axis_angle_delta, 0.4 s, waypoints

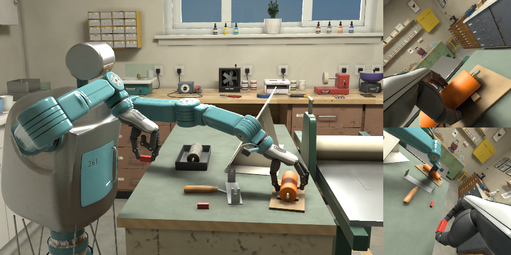R 412 -140 162, 0 0 -100, 100 1 0, 18, tips 16 23 124, 15 66 126, 7 45 62. L 789 88 32, 17 2 -98, -98 -8 -18, 59, tips 15 -10 124, 21 -83 125, 4 -84 125. Base. Camera 937 -1165 511, -34 91 -23, 94 35 -1

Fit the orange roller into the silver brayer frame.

right position: 0.0 0.0 0.0; gripper: 0.3; thumb: 0.0 1.2 -0.3; index: 0.2 -1.4 -0.4; middle: 0.0 0.0 0.0
left position: 0.1 0.1 -0.2; rotation: 0.29 -0.82 0.49 0.1; thumb: 0.0 0.1 0.0; index: 0.0 0.0 0.0; middle: 0.0 0.0 0.0
